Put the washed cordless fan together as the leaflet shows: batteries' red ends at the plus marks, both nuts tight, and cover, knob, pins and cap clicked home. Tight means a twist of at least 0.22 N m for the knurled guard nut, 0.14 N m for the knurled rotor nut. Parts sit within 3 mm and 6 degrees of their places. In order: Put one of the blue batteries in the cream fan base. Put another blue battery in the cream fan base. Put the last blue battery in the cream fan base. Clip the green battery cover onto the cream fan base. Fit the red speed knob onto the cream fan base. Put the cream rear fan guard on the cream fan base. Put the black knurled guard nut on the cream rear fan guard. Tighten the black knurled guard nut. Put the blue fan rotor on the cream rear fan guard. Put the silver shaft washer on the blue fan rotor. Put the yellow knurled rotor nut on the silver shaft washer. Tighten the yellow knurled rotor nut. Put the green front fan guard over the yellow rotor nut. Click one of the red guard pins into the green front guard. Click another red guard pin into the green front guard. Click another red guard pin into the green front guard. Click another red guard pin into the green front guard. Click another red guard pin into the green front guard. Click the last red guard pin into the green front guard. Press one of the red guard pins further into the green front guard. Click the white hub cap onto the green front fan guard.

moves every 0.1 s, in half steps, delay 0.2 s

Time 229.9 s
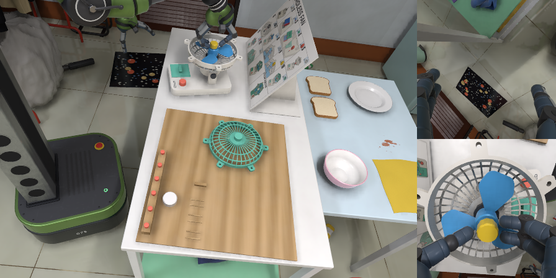C552 R529649473497600500401497485028t500477630i512523631m488522631e445587419 L450703546532592522424539448126t500575645i512426647m488426647e385596504

R496498499500614500500t500502500i500497500m500497500
R496498499500632500500t500503498i500498499m500498499
R497498497501638498500t500505497i500498499m500497499
R497498497501640498500t500506497
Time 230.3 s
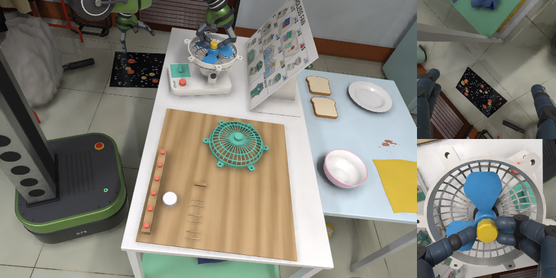C552 R529649473496600502407496537022t500479630i512519630m488519631e449584425 L450703546532592522424538448126t500575645i512426647m488426647e385596504

R494496498501640498500i500497499m500497499
R494496498500640500500
R494496498500640500500
R494496498502642501500
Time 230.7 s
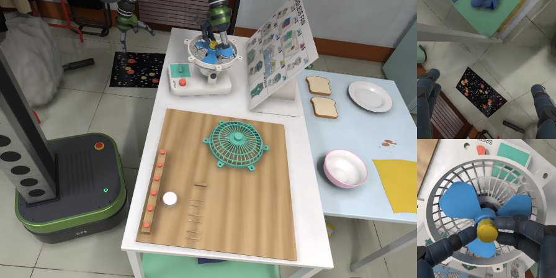C552 R529650473500600505464495593021t500480629i512518630m488519630e459575433 L450703546532592522424538448126t500575645i512426647m488426647e385596504

R494496498502642501500i500498499
R494496498503640503500
R494496500503640503500
R496496501503640503500t500504499
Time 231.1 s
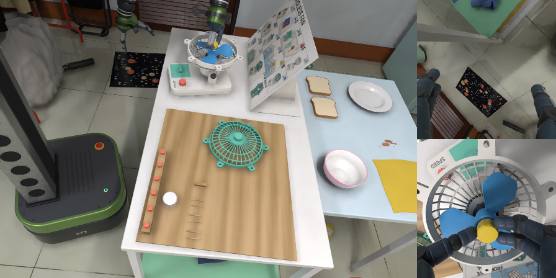C552 R529650473505600505545494589021t500481629i512518630m488519631e470563437 L450703546532592522424538448126t500575645i512426647m488426647e385596504

R496496499503642503500t500503500i500499500
R498496499503640503500t500502499
R498496499503640503500t500502499i500501500
R497498497502640505500m500497498
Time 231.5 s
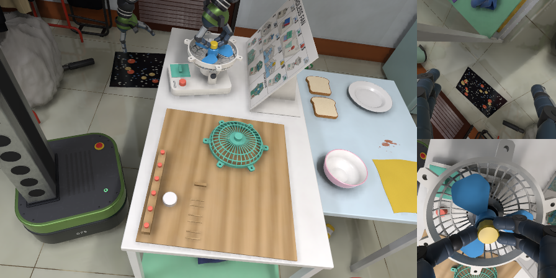C552 R528650474506600502596493527020t500481629i512517630m488520631e473562433 L450703546532592522424539448126t500575645i512426647m488426647e385596504

R497498497503642503500i500501500
R499498497503642503500t500501500
R497498497501642503500m500496498
R498498499501640503500t500502499i500498500m500496499
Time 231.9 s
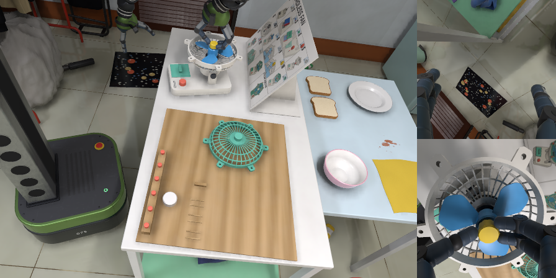C552 R529649474504600498585495448021t500481629i512518630m488520631e466574424 L450703546532592522424538448126t500575645i512426647m488426647e385596504

R498500499502636501500t500503498i500498499
R498500499503616499500
R498498499501590498500
R498498499501560498500t500502500
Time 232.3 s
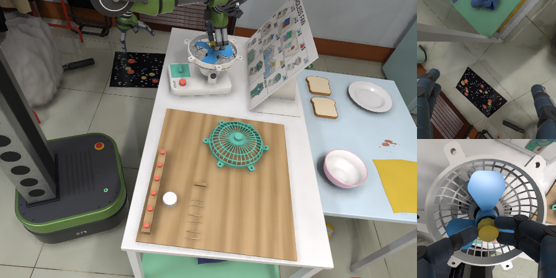C552 R529649474500600496521496402020t500481629i512518630m488519630e456583417 L450703546532592522424539448126t500575645i512426647m488426647e385596504

R498500499501536498500
R496500499501518498500
hold
hold
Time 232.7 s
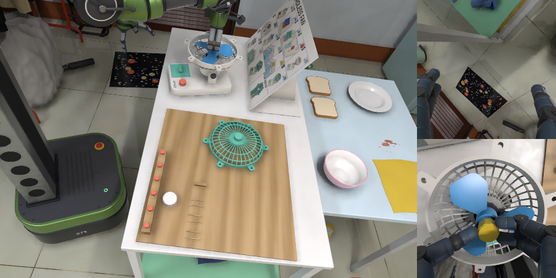C552 R529649474499600497486497401021t500481629i512519630m488519631e452585416 L450703546532592522424538448126t500575645i512426647m488426647e385596504

Rt500502499
hold
Ri500498499
Rt500506497i500495498m500494497
Rt500511494i500490496m500490495
Rt500516490i500487493m500486493
hold
R496500499498502499500i500486493
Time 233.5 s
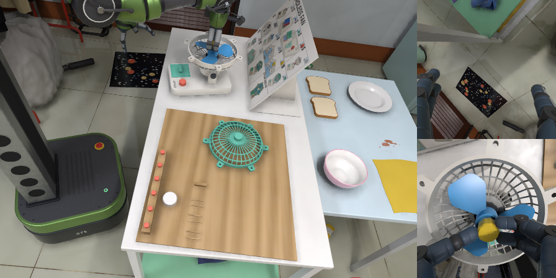C552 R529649474499600498484497401020t500482628i512519630m488519630e451585416 L450703546532592522424539448126t500575645i512426647m488426647e385596504

R496502499498506499500t500515491
R496502499499514497500
R496502499499524497500
R496502499501534498500
R496502501500540500500
